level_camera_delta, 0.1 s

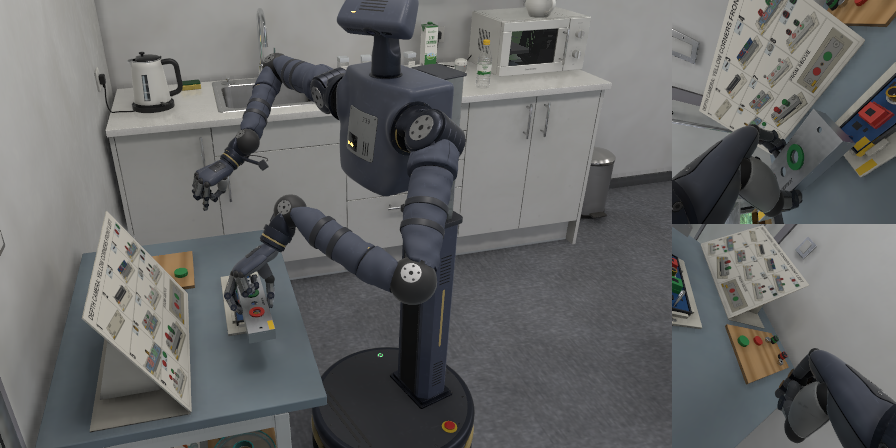R -389 775 1554, -35 93 -9, -59 -29 -75, 0, tips 21 44 81, 17 48 124, 6 43 74, -10 40 66, -22 38 60. L -197 785 1088, 9 93 -36, 96 1 26, 50, tips 15 -12 124, 24 -77 125, 7 -77 125, -10 -42 56, -22 -41 51. Base. Camera 897, -1 48 88, 100 2 0

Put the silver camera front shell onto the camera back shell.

R500500500t500500500i500500500m500500501r500499501l500500500 L484497549500501499485t502467492i498518496m499516496r500500501l501500500 B500500500
